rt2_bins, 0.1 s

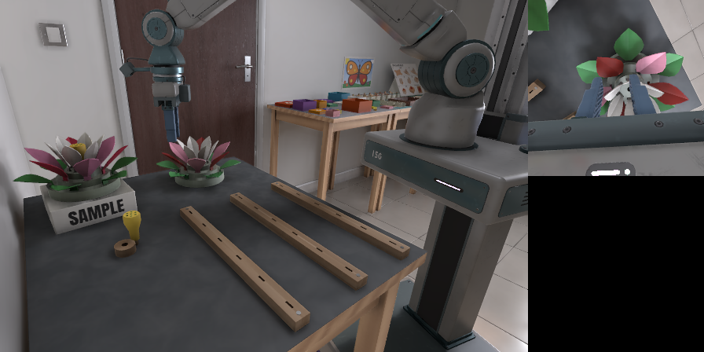R 640 -234 903, 0 0 -100, -27 -96 0, 33. Base. Camera 700 497 1080, -35 -86 -37, -93 36 2

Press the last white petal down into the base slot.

0 128 128 126 128 128 128 179 128 128 128
